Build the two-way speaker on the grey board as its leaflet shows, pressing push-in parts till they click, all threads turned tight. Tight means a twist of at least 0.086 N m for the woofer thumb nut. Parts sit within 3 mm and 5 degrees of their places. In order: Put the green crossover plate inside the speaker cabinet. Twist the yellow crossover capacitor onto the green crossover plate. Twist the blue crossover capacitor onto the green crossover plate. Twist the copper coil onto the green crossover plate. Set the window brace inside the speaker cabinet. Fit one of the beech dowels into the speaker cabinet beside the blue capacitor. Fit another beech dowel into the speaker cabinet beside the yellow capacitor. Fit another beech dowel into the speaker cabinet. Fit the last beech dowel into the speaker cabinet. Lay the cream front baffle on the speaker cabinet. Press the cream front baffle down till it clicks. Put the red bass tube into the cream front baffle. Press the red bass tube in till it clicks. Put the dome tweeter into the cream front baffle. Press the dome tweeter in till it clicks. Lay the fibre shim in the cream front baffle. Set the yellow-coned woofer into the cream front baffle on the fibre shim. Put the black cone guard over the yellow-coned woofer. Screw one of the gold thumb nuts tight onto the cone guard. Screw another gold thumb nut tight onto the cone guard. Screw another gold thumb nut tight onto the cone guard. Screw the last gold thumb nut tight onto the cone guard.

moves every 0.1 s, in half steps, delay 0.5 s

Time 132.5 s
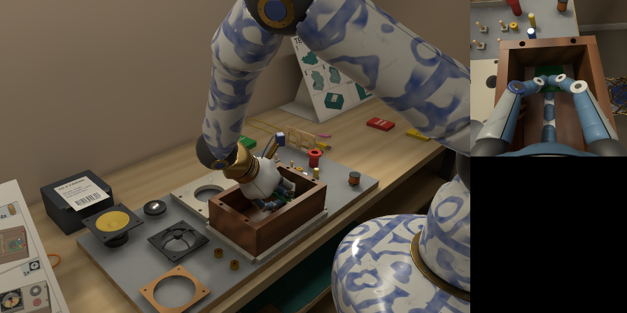C529 R524631437554570546528536411006t500492647i507503646m486509648e513517372

R498506499
R498506499
R498504499t500503499i497500499m505496498
Rt500501500i499500500m502499499
Rt500499500i500501500m500500499
Rt500499500i501501500m499500500
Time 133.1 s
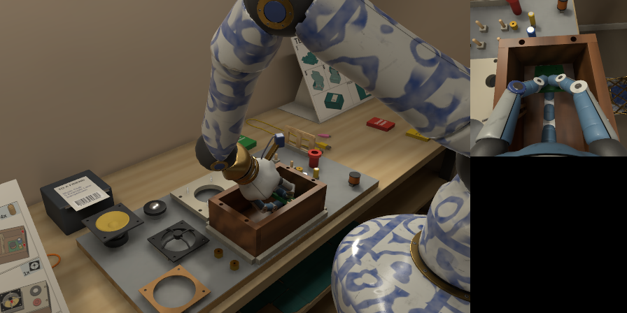C529 R524631437554570546528536411006t500492647i507502646m486509648e512518372

Rt500498500i502501500m499500500
Rt500497500i502501500m498501500
Rt500492500i506504500m496502499
Rt500491499i507505500m495502498
Rt500494499m497501498
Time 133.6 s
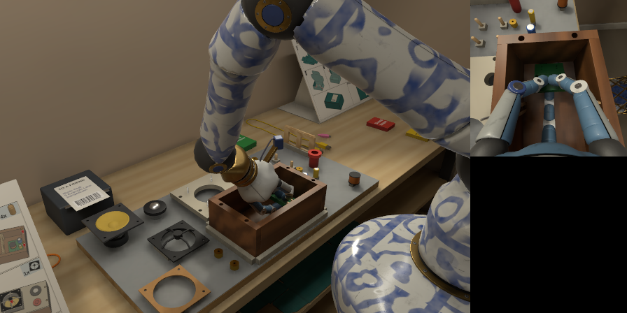C529 R523632437554570546528536411008t500491647i508503646m485510648e512519372

Ri503503500m499500499
Rm500499500
R497500497
R495500495
R494500493
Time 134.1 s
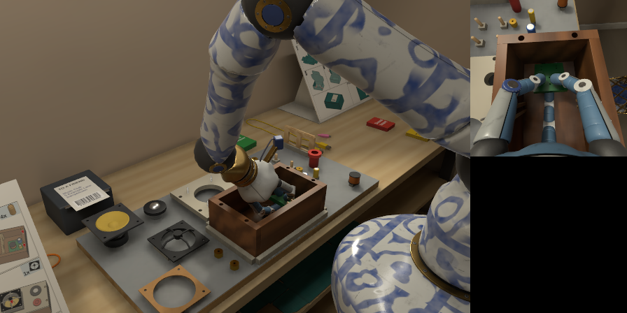C529 R523632437554571546528536411019t500484647i513506646m481512648e512519372

R494500491
R492498492e497504488
R492496494
R492492494m502499500
R494488493m503498500
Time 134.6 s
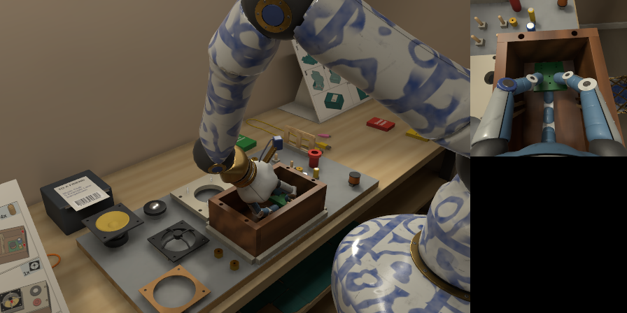C529 R522632436554571546528536411024t500481646i516509646m480512647e512519371

R495484495m504498500
R497482497
R500488498
hold
hold
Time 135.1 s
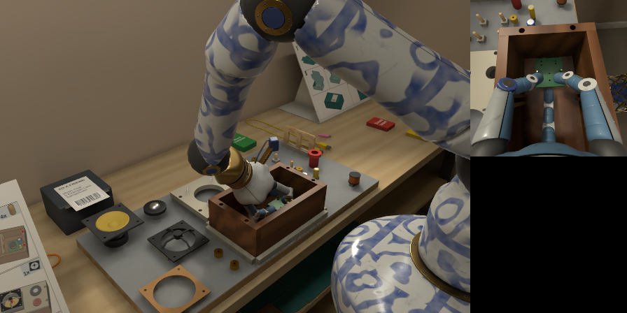C529 R520631434554571546528536411024t500481646i516509646m480512647e512519369

R500486500
R500466500
R500444500
R500430502500502502500
R507432511506514515500
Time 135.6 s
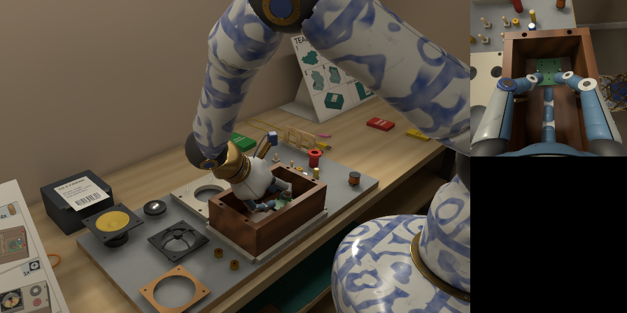C529 R520628433554571546528536411021t500481646i516509646m484509647e513516369

R515448519512530530500
R521474526514542540500
R524494531515548544500
R524504531513552546500
R524506529511554545500
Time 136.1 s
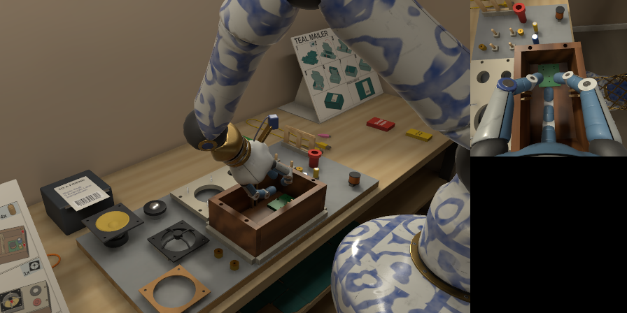C529 R520617433554571546527537411021t500481646i516509646m484509647e520508368

R526506531509554543500e525486525
R524506531507556544500
R524504531504558540500
R524504531501560539500
R526506529498560535500
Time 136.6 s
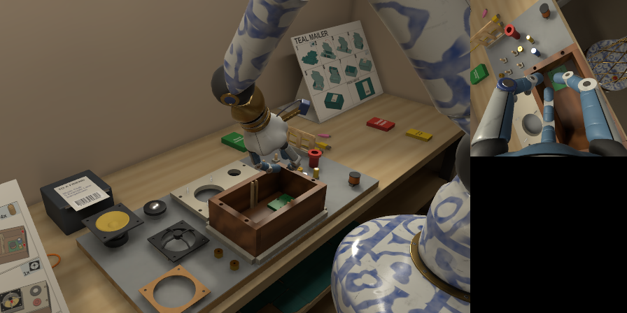C529 R525611441539585535470548418021t500481646i516509646m484509647e532498373

R526506529496560534500
R524506531494560534500
R524506531490562533500
R526506531487562530500
R526508531486564528500e524512546
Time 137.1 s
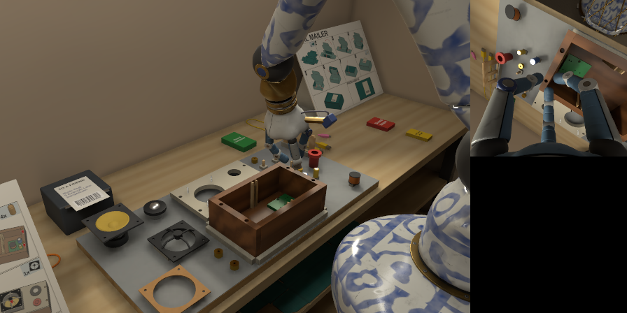C529 R532613449520595523416529453021t500481646i516509646m484509647e541495383

R526508531483564525500
R524506529479564524500
R524508529477562524500
R526508531475562523500
R526508531474562519500
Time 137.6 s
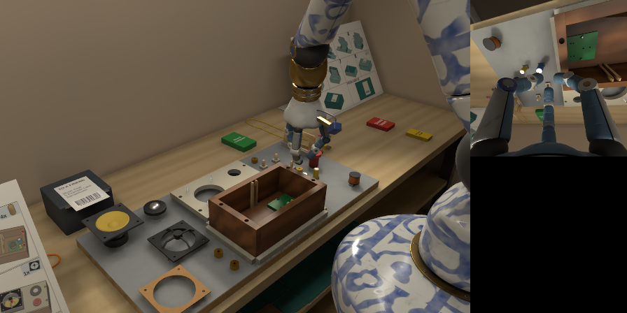C529 R538615457500600508400499509021t500481646i516509646m484509647e550496396

R526508531471562515500
R524508529468560514500
R524512529466558514500
R520524524472546511500
R514536517477534508500
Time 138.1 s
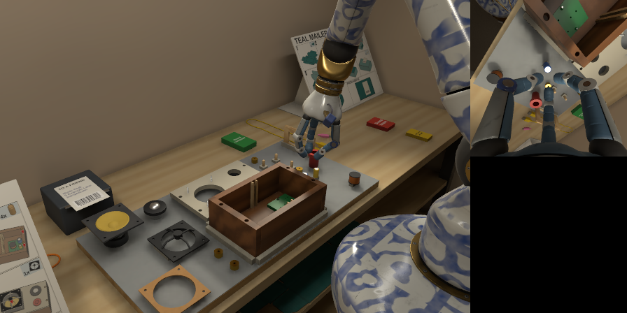C529 R544617464478597494426488566021t500481646i516509646m484509647e556502410

R508536508486518503500e499536529
R503530503
R500516500
R500504498502500500500
hold
